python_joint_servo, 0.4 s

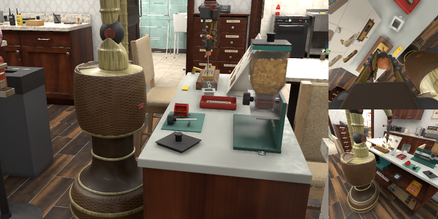R joints -24 -2 26 97 1 59 56, 486 209 1003, 0 1 -100, -54 -84 -1, 31. Torso joints 117. Base. Camera 1109 -1416 1241, -45 83 -33, 88 48 0
arm.servo_j([-0.424, -0.039, 0.460, 1.688, 0.010, 1.026, 0.984])
arm.gripper.move(0.031)
torso.move(0.117)
base.move(0.000, 0.000, 0.000)

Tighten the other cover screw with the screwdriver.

arm.servo_j([-0.432, -0.036, 0.463, 1.690, 0.000, 1.018, 1.931])
arm.gripper.move(0.000)
